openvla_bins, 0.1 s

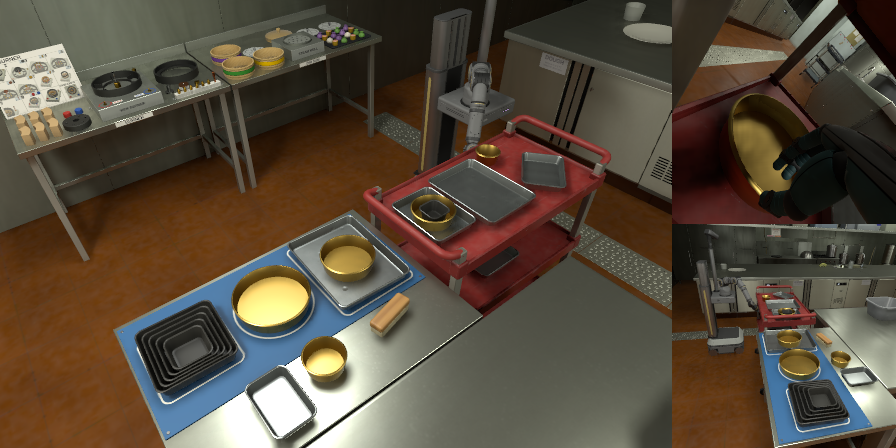R 703 -141 2200, 11 80 59, 57 44 -69, 24, tips 13 21 105, 18 58 106, 3 57 105. Base. Camera 1990, -5 -75 -66

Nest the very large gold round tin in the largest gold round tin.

129 133 131 128 128 128 77 128 128 128 128 128 128 128 128 128 128 128 128
